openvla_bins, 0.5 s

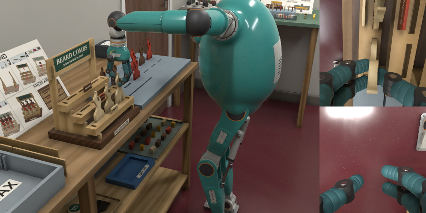R 475 58 2423, -1 89 45, -38 41 -83, 21, tips 0 -20 146, 12 18 146, -12 18 146. L -157 -96 1517, -2 90 43, -93 -18 33, 2, tips 0 9 145, 12 -9 146, -12 -10 146. Base. Camera 1586, -1 -90 -43

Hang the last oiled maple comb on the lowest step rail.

128 128 128 128 128 128 43 128 128 128 128 128 128 128 128 128 126 135 133 126 131 123 0 128 128 128 128 128 128 128 128 128 128 128 128
